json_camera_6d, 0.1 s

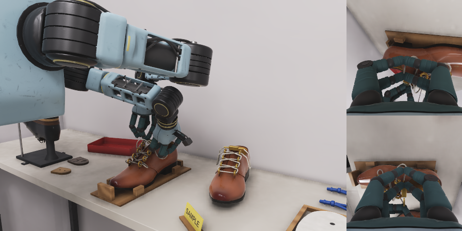R -105 68 1023, -12 95 28, 61 -16 78, 0, tips 19 -7 130, 19 6 130, -19 7 130, -19 -7 130. L -21 112 971, -2 67 74, -67 54 -51, 0, tips 19 3 109, 19 -6 110, -19 -6 110, -19 4 109. Base. Camera 396, -2 -98 -18
{"right": {"position": [-0.105, 0.068, 1.023], "rotation": [-0.784, -0.263, 0.562, 0.610, -0.158, 0.776], "gripper": 0.000, "thumb": [0.019, -0.007, 0.130], "index": [0.019, 0.006, 0.130], "middle": [-0.019, 0.007, 0.130], "ring": [-0.019, -0.007, 0.130]}, "left": {"position": [-0.021, 0.112, 0.971], "rotation": [0.742, 0.508, -0.437, -0.670, 0.540, -0.510], "gripper": 0.000, "thumb": [0.019, 0.003, 0.109], "index": [0.019, -0.006, 0.110], "middle": [-0.019, -0.006, 0.110], "ring": [-0.019, 0.004, 0.109]}, "base": [0.000, 0.000, 0.000]}

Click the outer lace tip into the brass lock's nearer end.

{"right": {"position": [-0.105, 0.068, 1.023], "rotation": [-0.784, -0.263, 0.562, 0.610, -0.158, 0.776], "gripper": 0.000, "thumb": [0.019, -0.006, 0.130], "index": [0.019, 0.003, 0.129], "middle": [-0.019, 0.003, 0.129], "ring": [-0.019, -0.003, 0.129]}, "left": {"position": [-0.023, 0.112, 0.972], "rotation": [0.742, 0.508, -0.437, -0.670, 0.540, -0.510], "gripper": 0.000, "thumb": [0.019, -0.010, 0.097], "index": [0.019, 0.015, 0.089], "middle": [-0.019, 0.015, 0.089], "ring": [-0.019, -0.015, 0.089]}, "base": [0.000, 0.000, 0.000]}
